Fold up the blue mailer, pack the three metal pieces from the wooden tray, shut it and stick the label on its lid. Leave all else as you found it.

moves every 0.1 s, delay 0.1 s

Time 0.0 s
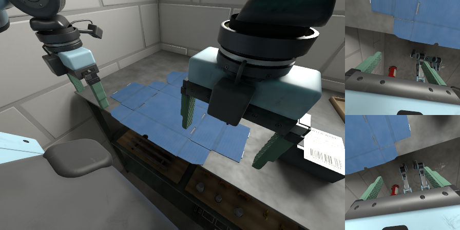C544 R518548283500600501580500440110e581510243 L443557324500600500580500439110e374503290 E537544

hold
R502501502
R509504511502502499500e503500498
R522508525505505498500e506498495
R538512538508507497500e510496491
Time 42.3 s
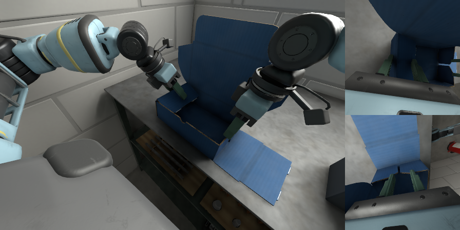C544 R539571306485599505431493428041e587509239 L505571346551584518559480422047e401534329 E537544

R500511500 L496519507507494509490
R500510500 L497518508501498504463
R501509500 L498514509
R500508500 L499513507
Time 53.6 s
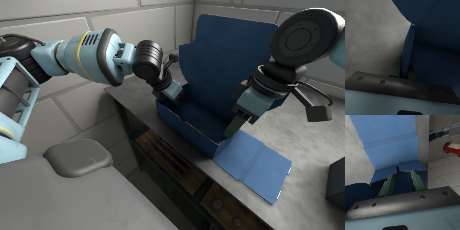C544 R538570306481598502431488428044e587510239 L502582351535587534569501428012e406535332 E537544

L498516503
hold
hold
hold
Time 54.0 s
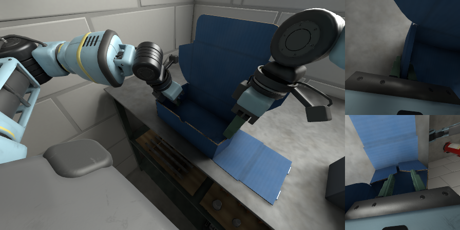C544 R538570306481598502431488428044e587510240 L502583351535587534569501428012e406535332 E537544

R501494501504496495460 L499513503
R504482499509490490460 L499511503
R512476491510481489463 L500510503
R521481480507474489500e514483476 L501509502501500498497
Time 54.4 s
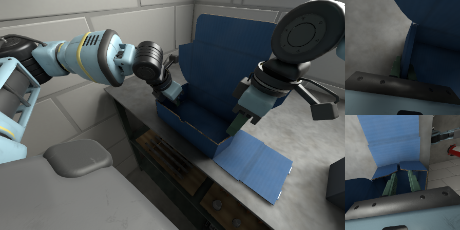C544 R539566305488599508436498423023e587506237 L502583351535588534569501428012e406535332 E537544

R528492472502470490500e520492475
R530503470498468490500e522500477
R529512473498468487500e519504481
R527516477499469484500e518512487
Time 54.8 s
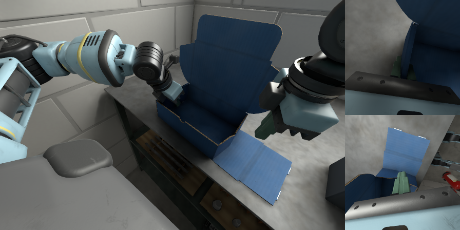C544 R551563293501599511481511402000e597503225 L503583351535588533569500428010e406535332 E537544

R526520480500471481500
R525522484501472480500
R523522485501473479500
R522522486501474480500
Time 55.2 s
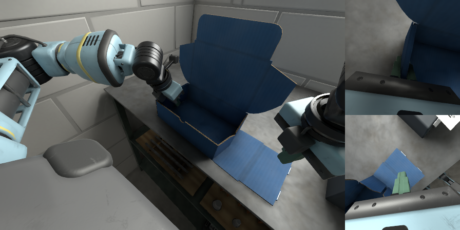C544 R561570285521597516523511403000e601506221 L503583351535587533569500428010e406535332 E537544

R521525487501476482500
R518528490501479485500
R510526495501488491500e504508500
R503521499500496496500e500507506
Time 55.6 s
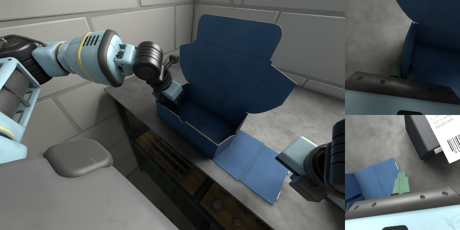C544 R570582278539587530560501420000e605510217 L503583351535587533569500428010e406535332 E537544

R500512501e499504505
R500505501e500500501
Re500501501
hold
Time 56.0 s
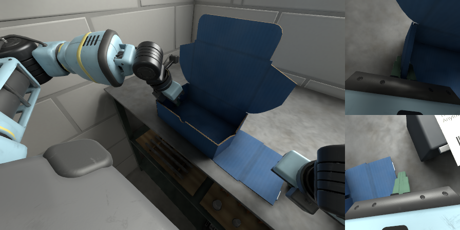C544 R570585278540586531561500421000e605510219 L503583351535587533569500428010e406535332 E537544

R499504501
R496503503
R493502506
R492502507
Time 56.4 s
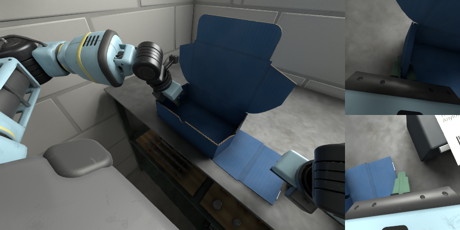C544 R569585279540586530561499421000e604510220 L502583351535587534569500428010e406535332 E537544

R494501506
hold
R497500504
R497495505
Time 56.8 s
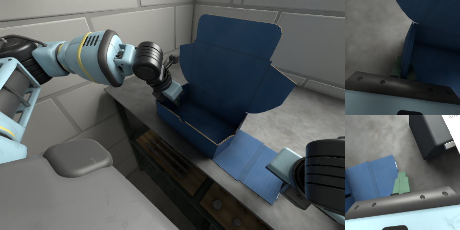C544 R568585280541586530561499421000e603510221 L502583351535587534569500428010e406535332 E537544

R496489505
R494485506
R493484508
R490483510e498497502
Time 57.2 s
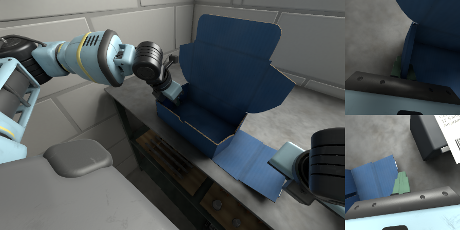C544 R568580280541586529561498420000e603508221 L502583351535587534569500428010e406535332 E537544

R489482512502499503500e500504503
R488485513507495506500
R488490513513491510500
R489501512517487514500
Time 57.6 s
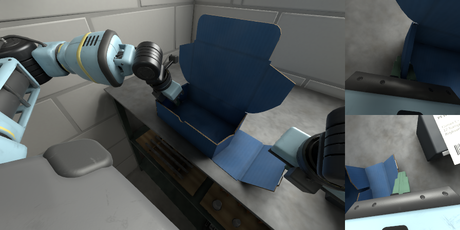C544 R564573284536586537564506423000e603508220 L502583351535587533569500428010e406535332 E537544

R490510511519484517500
R493505510516482515500
R493494509512482510500
R491485511506488505500e506501486
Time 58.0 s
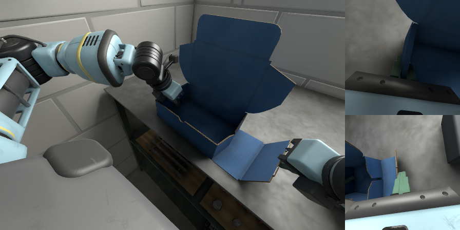C544 R561574287507579561575536445000e614519207 L502583351535587533569500428010e406535332 E537544

R489481512
R489481513499500500500
R489483512498501499518
R487487514
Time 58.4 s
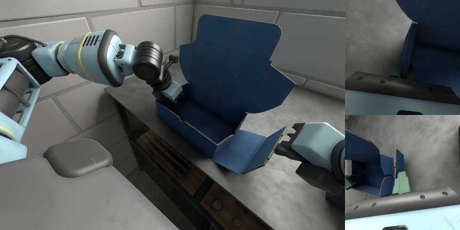C544 R557566292501577563578539451000e614517206 L502583351535587533569500428010e406535332 E537544

R484490518500501499540
R482496520501500501540e487494522
R481501519502498502527e490499519
R488503512501498502500e495501511
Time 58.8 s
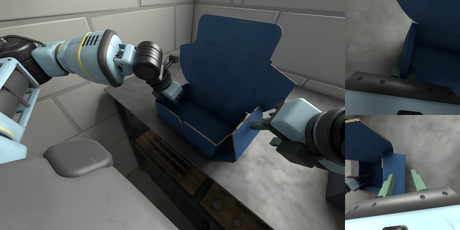C544 R550562299501577564578540451053e609513214 L502583351535587533569500427010e406535332 E537544

hold
hold
hold
R496510504506495506513
R492517508512491512500
